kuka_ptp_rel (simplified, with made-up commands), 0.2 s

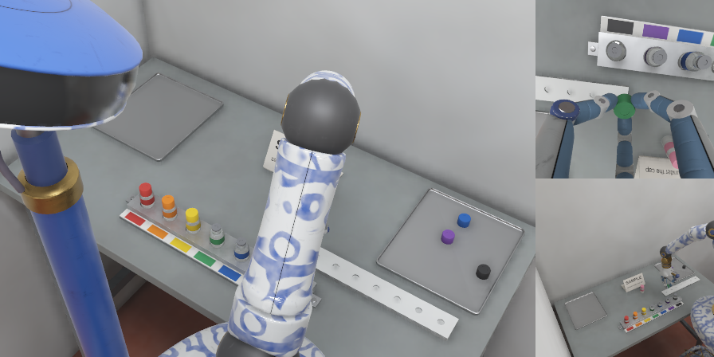R joints -5 27 18 112 -7 52 -39, 417 140 108, -17 -2 -99, 39 92 -8, 19, tips 0 -18 145, 15 8 145, -16 9 146. Torso joints 574. Base. Camera -327 -278 1134, 57 39 -72, 55 -83 0

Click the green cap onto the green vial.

PTP_REL {A1 -5.09, A2 1.00, A3 1.11, A4 -1.64, A5 1.20, A6 1.54, A7 6.86}
GRIP(4.7)
